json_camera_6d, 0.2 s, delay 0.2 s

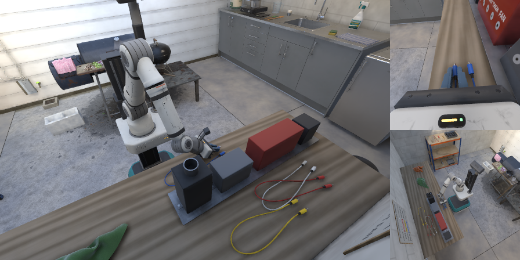R 103 90 886, 70 14 70, 52 57 -63, 11. Base. Camera 1596, -4 -72 -69
{"arm": {"position": [0.103, 0.090, 0.886], "rotation": [0.495, -0.807, -0.323, 0.521, 0.573, -0.633], "gripper": 0.011}, "base": [0.000, 0.000, 0.000]}

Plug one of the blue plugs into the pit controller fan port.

{"arm": {"position": [0.113, 0.047, 0.853], "rotation": [0.503, -0.795, -0.339, 0.494, 0.586, -0.642], "gripper": 0.000}, "base": [0.000, 0.000, -0.001]}
